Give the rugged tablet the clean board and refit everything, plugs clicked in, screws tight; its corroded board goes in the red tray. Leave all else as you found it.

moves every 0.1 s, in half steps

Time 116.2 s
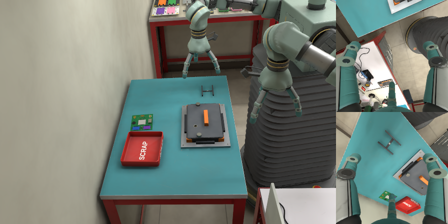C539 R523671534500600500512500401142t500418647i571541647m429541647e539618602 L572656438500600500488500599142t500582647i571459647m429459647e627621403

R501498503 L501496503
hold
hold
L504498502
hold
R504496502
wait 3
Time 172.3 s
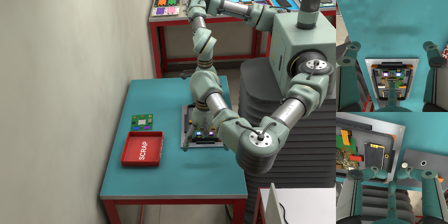C539 R527693512500600500538499592022t500481632i517510632m484509632e528614578 L521692445500600500411500455142t500582647i571459647m429459647e548643382

R492494436499612502500 L503538508
R492494436500612500500 L504544502
R492494436500612500500 L502536501
R493492438500612500500 L503528499
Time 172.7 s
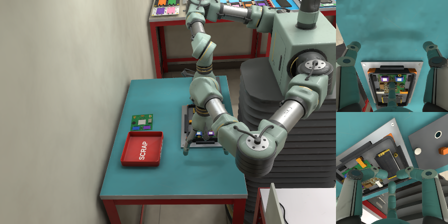C539 R525692499500600500591500542022t500481632i517510632m483509632e526617568 L521699447500600500411500455142t500582647i571459647m429459647e548647383

R495492439499610502500 L503522499
R493492438499610502500 L503518499
R493494438499608502500 L503516499
R494496445500596500500 L504520497
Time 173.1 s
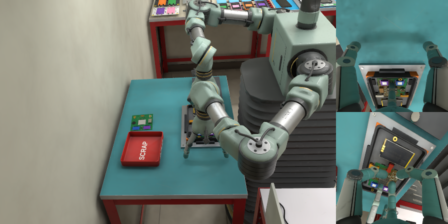C539 R524691488500600500598500478022t500481632i517510632m483509632e525620558 L521702446500600501411501455142t500582647i571459647m427458645e549648382

R495496457500576500500 L501522498m503501502
R497496476500548500500
L504516502m506503503
R500498500497508501500 Lm507505504
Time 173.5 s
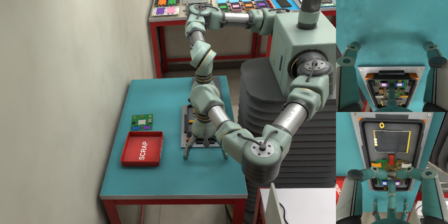C539 R523691483500600501584500446022t500481632i517510632m483509632e525622552 L520703445500600504411502455142t500582647i571459647m425456644e550649380

Lm508506504
L505514503489500499500m509506505
Lm509507505
Lm510507505
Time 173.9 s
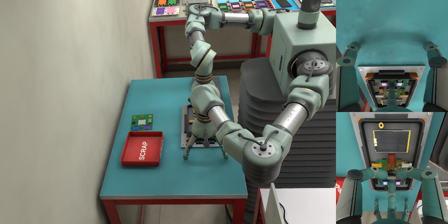C539 R523691483500600500584500445022t500481632i517510632m483509632e525623553 L520703446500600505411502455142t500582647i571459647m425456645e551650380

hold
Lm511508505
Lm512508505
Lm512508506
Lm513509506
Lm514509506
hold
Lm515510506
Lm515510506
Lm516510506
Lm516511506
Lm517511507
hold
R501500503 Lm518511507
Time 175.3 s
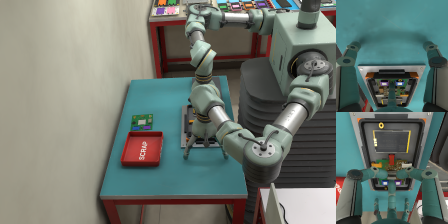C539 R523691483500600500584500445022t500481632i517510632m483509632e525623553 L520703446500600506411502455142t500582647i571459647m426458645e551650380

R501514507 Lm518512507
R502530514 Lm519512507
R502542519
R501544521 Lm520512507
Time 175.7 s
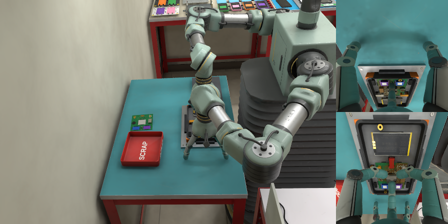C539 R523695484500600500584500445022t500481632i517510632m483509632e524625554 L521703446500600506411502455142t500582647i571459647m427458645e551650380

R501542516 Lm520513507
R503536508 Lm520513507
R501526503 Lm521513507
R502518501
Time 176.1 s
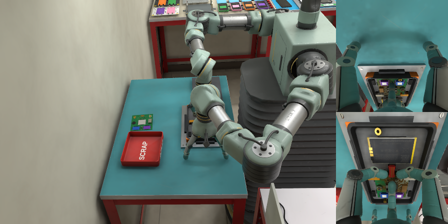C539 R523702486500600500584500445022t500481632i517510632m483509632e523630555 L520703446500600506411502455142t500582647i571459647m427458646e551650380

hold
Lm522514507
hold
hold
Rt500505500i496498500m504498500 Lm523514507
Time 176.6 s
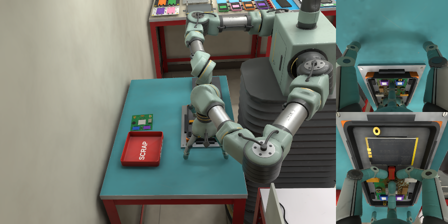C539 R523703486500600500584500445022t500481632i517510632m483509632e523631555 L521703446500600506411502455142t500582647i571459647m427458646e551650380

hold
Rt500505500
Rt500504500i496498500m504498500 Lm524514507
Ri496498500m504498500
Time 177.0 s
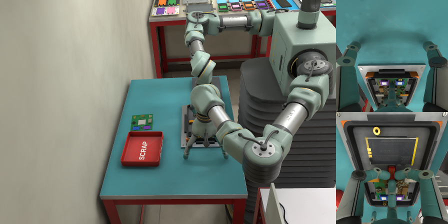C539 R523703486500600500584500445011t500487633i512507632m488507632e523631555 L520703446500600506411502455142t500582647i571459647m428458646e551650380

Rt500501499i498498499m502499499 Lm524515508
Rt500502498i496498497m504498497
Rt500503497i496497496m504497496
R501498503t500504497i495497496m506496496 Lm524515507
Rt500504498i495497497 Lm525515507
hold
Rt500504498i495497496m506496496
Rt500505497i494497495m507495495
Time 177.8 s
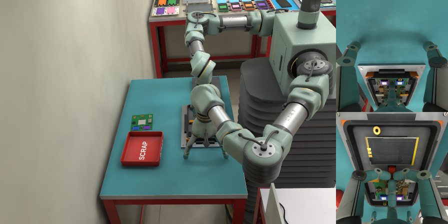C539 R523703486500600500584500445008t500488632i510506632m489507632e523631555 L520703446500600506411502455142t500582647i571459647m428459646e551650380

Ri494496495m508495495 L504516497m525515507
hold
R501494503 Lm525516507
R501490503t500505497
R501486503 Lm526516507
R501480503
R501474503t500506496i493496494m509495494
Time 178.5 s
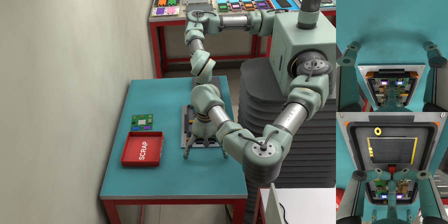C539 R523701486500600500584500445007t500489632i510506632m489507632e523630555 L520703446500600506411502455142t500582647i571459647m429459647e551650380

R501476503
R493464510
R481452524
R453458557
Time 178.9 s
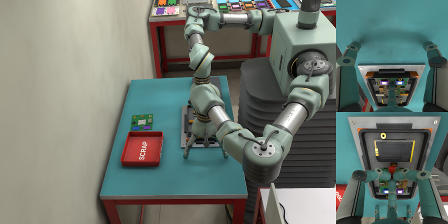C539 R521695488500600500584500445007t500489632i510506632m490507632e524626557 L520703446500600506411502455142t500582647i571459647m429459647e551650380

R429474587
R411490609
R404498617
R404508617
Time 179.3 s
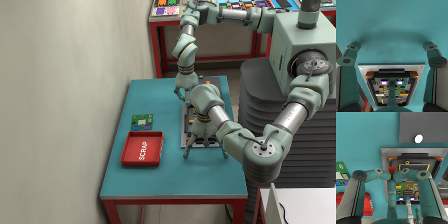C539 R506693506500600499584500445007t500489632i510506632m490507632e525623571 L520703447500600506411502455142t500582647i571459647m429459647e551650380

R411520609
R433544583
R459562553
R483562525 Lm525516506
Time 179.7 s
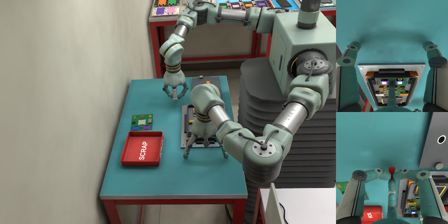C539 R495701520500600499584499445007t500489632i510506632m490507632e526627581 L520703447500600506411502455142t500582647i571459647m429459647e551650380

R494550508
R499534502
R500526500
R502518501
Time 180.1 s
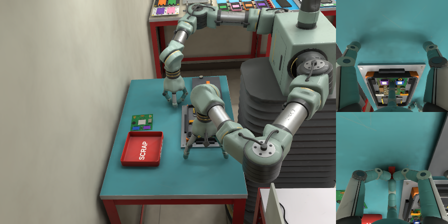C539 R494707520500600500584500445007t500489632i510506632m490507632e526632581 L520703447500600506411502455142t500582647i571459647m429459646e551650380

R502514501
hold
Lm525515507
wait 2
Rt500505497i494496495m507495495
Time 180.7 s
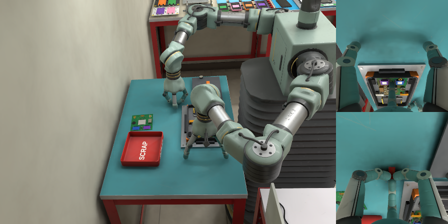C539 R494708520500600500584500445007t500489632i510506632m490507632e526633581 L521703446500600506411502455142t500582647i571459647m429459646e551650380

R502508501t500501499i498499498m503498498
R503506499t500497500i503501500m498501500
R503504499t500495501i504502501m496502500
R502496501t500494502i505503502m496502501
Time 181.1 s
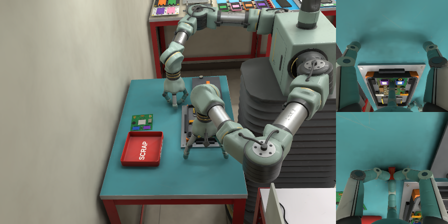C539 R494709520500600500584500445013t500485632i512507631m487508632e526633581 L520703446500600506411502455142t500582647i571459647m429459646e551650380

R502490501t500495502i505503502
Rt500498501i502501501
Rt500501500
hold
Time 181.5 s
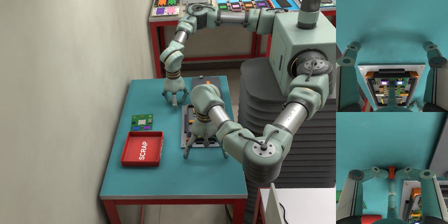C539 R494707520500600500584500445018t500483633i515509633m486509633e526632581 L520703446500600506411502455142t500582647i571459647m429459646e551650380

hold
R500498500
Lm525515508
Rt500497500i502501500m498501500
R500488500
R501474498 Lm525515507
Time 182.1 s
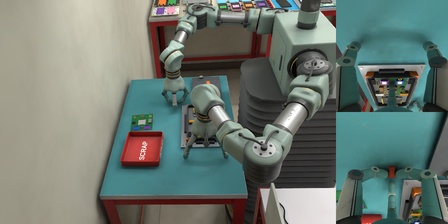C539 R494707520500600500584500445021t500481633i516509633m484509633e526632581 L520703446500600506411502455142t500582647i571459647m429459647e551650380

R505452491500504500500
R513434480500508500500
R525432450500520500500
R540442417500532500500
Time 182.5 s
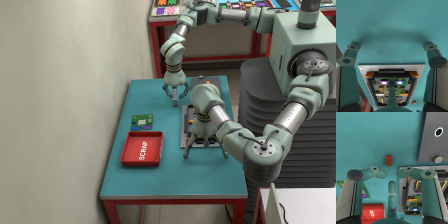C539 R497696515500600499580500440022t500481633i517510633m484510633e526626579 L520703446500600506411502455142t500582647i571459647m429459647e551650380

R551458391500542500500 Lm524515506
R555472380501548498500
R556480378500548500500
R556486382500546500500
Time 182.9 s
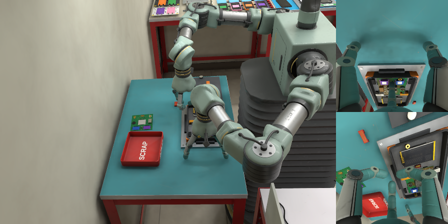C539 R506692495500600500560500420022t500481633i517510633m484510633e524624564 L520703446500600506411502455142t500582647i571459647m429459647e551650380

R548488401500540500500
R537490422500532500500
R524494454500520500500
R512496477
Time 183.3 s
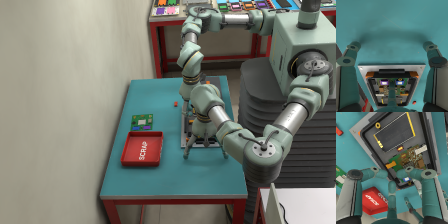C539 R511691483500600501546501411022t500481633i517510633m484510633e524624551 L520703446500600506411502455142t500582647i571459647m429459647e551650380

hold
hold
R501498503
Lm524515506
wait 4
R500498500
hold
hold
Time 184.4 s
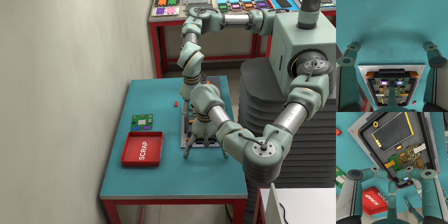C539 R512690482500600500545500411022t500481633i517510633m484510633e525625550 L520703446500600506411502455142t500582647i571459647m429459646e551650380

hold
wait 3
R504516506
R505532512
R510546516 Lm524514507
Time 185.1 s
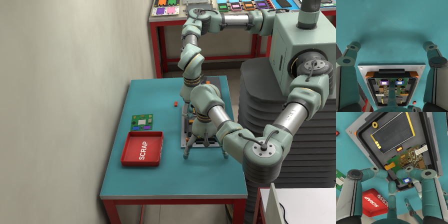C539 R512694483500600500545500411022t500481633i517510633m484510633e524626551 L520703446500600506411502455142t500582647i571459647m429459646e551650380

R510548516
R508544511
R505536507
R503526504 Lm524515507
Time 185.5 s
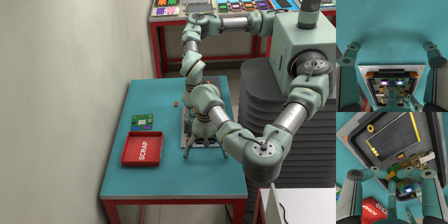C539 R513701484500600500545500411022t500481633i517510633m484510633e523631553 L520703446500600506411502455142t500582647i571459647m429459646e551650380

R501518503
hold
hold
R500500500
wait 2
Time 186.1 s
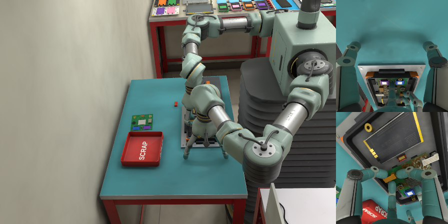C539 R513703484500600500545500411022t500481633i517510633m484510633e523633553 L520703446500600506411502455142t500582647i571459647m429459646e551650380

hold
Rt500506500i495497500m504497500
hold
Rt500505500i495497500m504497500
Rt500500499i499499499m501500499
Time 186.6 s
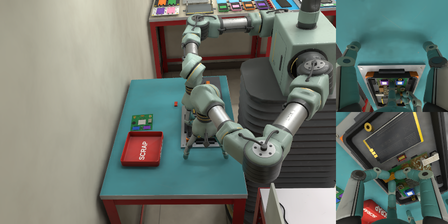C539 R513703484500600500545500411013t500486633i512507633m487507633e523633553 L520703446500600506411502455142t500582647i571459647m429459646e551650380

Rt500501498i497499497m503498497
Ri497498497m504498497 Lm525515508
Rt500503499i496498498m504497498
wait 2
R501498503 Lm525515507
hold
R501498503500502500500
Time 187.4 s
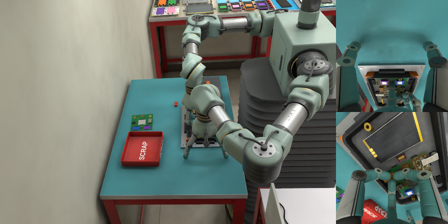C539 R513703484500600500545500411008t500488631i510506632m489506631e523633553 L520703446500600506411502455142t500582647i571459647m429459647e551650380

hold
Rt500502499i496498498m505498498 Lm525515506
Ri495497497m506497497
Rt500503498i494497496
Rt500504498i493496496m507496496
Rt500504497i493496495m508496495 Lm524515506
Rt500505497i492496495m508495495
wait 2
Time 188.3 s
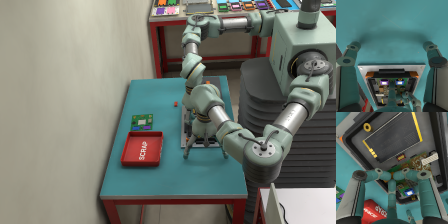C539 R513703484500600500544500410007t500489632i510506632m489506632e523633553 L520703446500600506411502455142t500582647i571459647m429459646e551650380

R501494503
R501490503
R501486503
R501482503
R501476503t500503497i493496495m507496495
R499476502i494497496m506497496 Lm524515507
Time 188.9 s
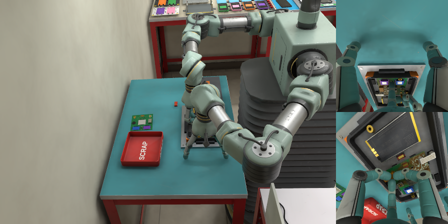C539 R513701484500600500544500410007t500489632i510506632m489506632e523631553 L520703446500600506411502455142t500582647i571459647m429459646e551650380

R493464505i495497496
R482452518
R455458544i494497496
R428474571
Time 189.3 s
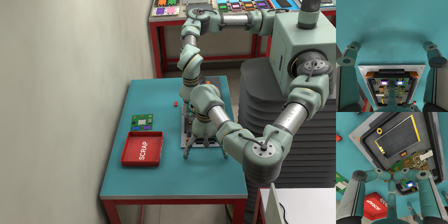C539 R510694487500600500544500410007t500489632i510505632m489506632e524627555 L520703446500600506411502455142t500582647i571459647m429459646e551650380

R406490591
R398496598
R395498599500498500500
R396500598
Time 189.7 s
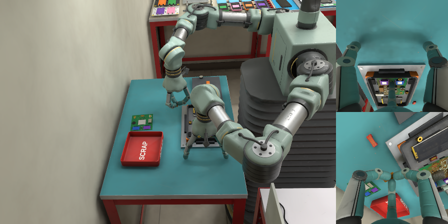C539 R493693503500600500545500411007t500489632i510505632m489506632e524626565 L520703446500600506411502455142t500582647i571459647m429459646e551650380

R399510597
R407524590
R431546568
R459560542
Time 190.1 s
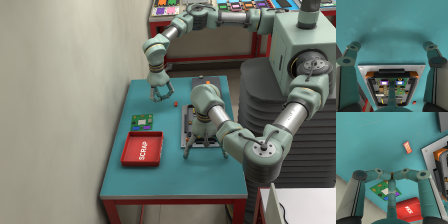C539 R477697518501600500545500411007t500489632i510505632m489506632e524629569 L520703446500600506411502455142t500582647i571459647m429459646e551650380

R482558518
R495548506
R500534500 Lm524514508
R502526501
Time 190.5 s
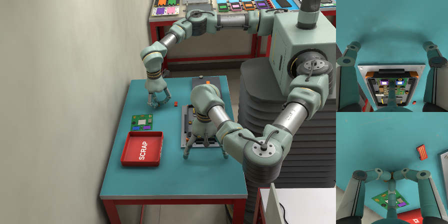C539 R475706520500600500545500411007t500489632i510505632m489506632e524635569 L520703446500600506411502455142t500582647i571459647m429459647e551650380

R502518501
R502514501
Lm524515507
Rt500505497i493496495m508496495 Lm524514506
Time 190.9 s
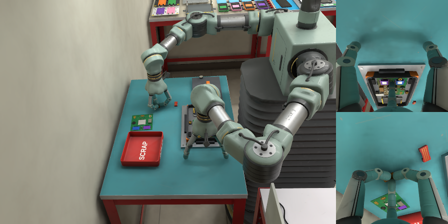C539 R475708520500600500545500411007t500489632i510505632m489506632e523636569 L521703446499600506411502455142t500582647i571459647m429459647e551650380

Ri492496495 Lm524514506
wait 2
R502508501t500503499i496498498m504498498
R502510501t500500499i499500500m501500500
R502508501t500498500i501501500m499501500
R502506501t500497500i503502500m497502500 Lm523513506
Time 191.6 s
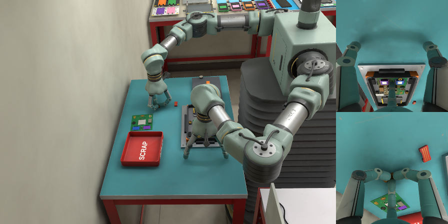C539 R475708520500600500545500411008t500488631i510506632m489506631e523636569 L521703446500600506411502455142t500582647i571459647m429459647e551650380

R501500503t500496501
R502494501
R502490501m497501502 Lm523514506
Ri501501500m499500501
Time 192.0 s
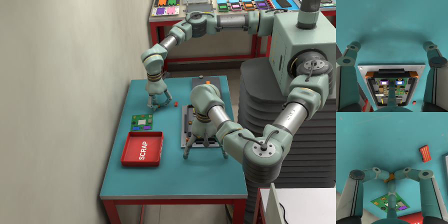C539 R475708520500600500545500411015t500485632i513507632m486508632e523636569 L520703446500600506411502455142t500582647i571459647m429459647e551650380

Ri501501500
Rt500499500
Rm500501500 Lm523514506
hold
R502492501t500497500i503502500m498502500
R502478501
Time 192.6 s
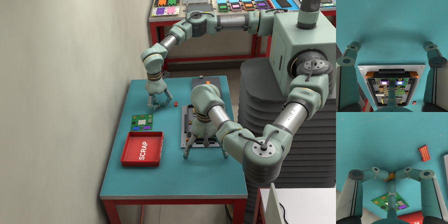C539 R475707520500600500545500411019t500482632i515509632m485509632e523636569 L520703446500600506411502455142t500582647i571459647m429459646e551650380

R508458497500496500500
R519438489500492500500
R543432473500480500500
R574440452500464500500
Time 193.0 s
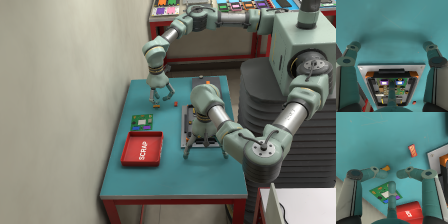C539 R479698517500600500552500414022t500481632i517510632m484510632e524630570 L520703446500600506411502455142t500582647i571459647m429459646e551650380

R601458435498450499500
R614474426498442499500 Lm522514507
R620484422500438500500
R621488420500438500500
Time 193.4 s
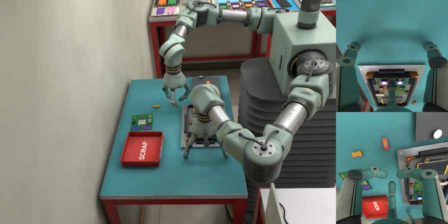C539 R498693504499600500577501436022t500481632i517510632m484510632e525624569 L520703446500600506411502455142t500582647i571459647m429459646e551650380

R621490420500438500500
R621490420499438497500 Lm523514507
R620490422499438497500
R618490423501440498500
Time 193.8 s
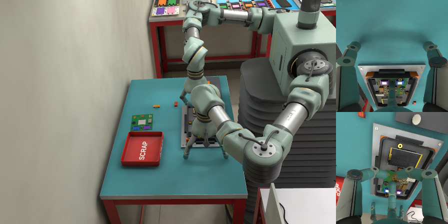C539 R519692491500600500595500469022t500481632i517510632m484510632e525621561 L520703446500600506411502455142t500582647i571459647m429459646e551650380

R606492433500446500500
R586492445500456500500
R559494463498470499500
R532496481
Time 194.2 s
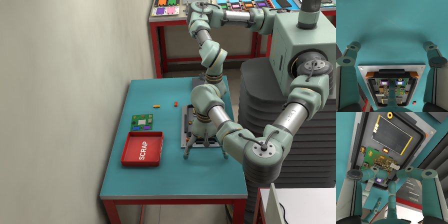C539 R533691481500600500600500493022t500481632i517510632m484510632e526619551 L521703446500600506411502455142t500582647i571459647m428459646e551650380

hold
R504498500500498500500 Lm524514507
hold
hold
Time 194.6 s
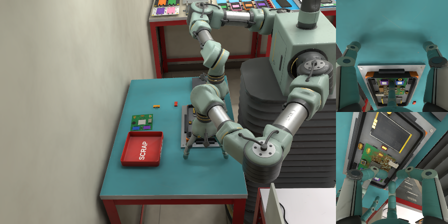C539 R533691481500600500600500495022t500481632i517510632m484510632e526619549 L520703446500600506411502455142t500582647i571459647m429459647e551650380

hold
hold
R497514505
R493532510
R491544513
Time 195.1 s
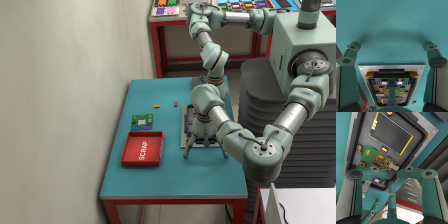C539 R533694482500600500600500495022t500481632i517510632m484510632e525621550 L520703446500600506411502455142t500582647i571459647m429459647e551650380

R493546514
R495542509
R499536506
R501526503
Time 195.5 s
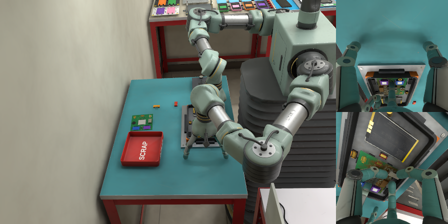C539 R532701483500600500600500494022t500481632i517510632m484510632e524626551 L520703446500600506411502455142t500582647i571459647m429459647e551650380

R502518501
R502510501
hold
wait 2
Rt500505500i496498500m504498500
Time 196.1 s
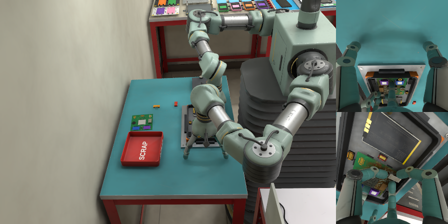C539 R532703483500600500600500494022t500481632i517510632m484510632e524628551 L520703446500600506411502455142t500582647i571459647m429459647e551650380

hold
Ri496498500m504498500 Lm523515507
Rt500504500i496497500m504497500
Rt500499500i500499500m500499500
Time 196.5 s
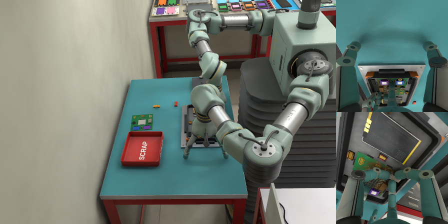C539 R532703483500600500600500494013t500486632i513508632m488508632e524627551 L520703446500600506411502455142t500582647i571459647m429459647e551650380

Rt500500499i498498498m503498498
Rt500501498i497498497m503498497
Rt500503499i496498498m505498498
Rt500503499i495498498m505497497 Lm524515507
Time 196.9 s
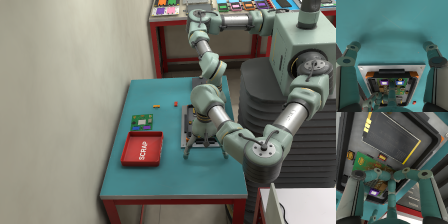C539 R532703483500600500600500494010t500488631i512506631m488506632e524628551 L520703446500600506411502455142t500582647i571459647m429459647e551650380

Ri495498497
Rt500502499i494497496m507497496
Rt500503499i493497496m508497495 Lm524514507
Ri492497495m508496495
Rt500502499i492497495m509496495
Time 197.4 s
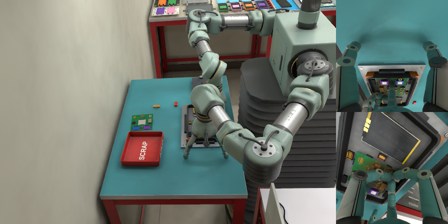C539 R532703483500600500600500494007t500491629i512505632m489505632e524627551 L521703446500600506411502455142t500582647i571459647m429459647e551650380

Rt500502500i491496495
hold
Rt500501500
Rt500496503i498501500m502501500
Ri498502500
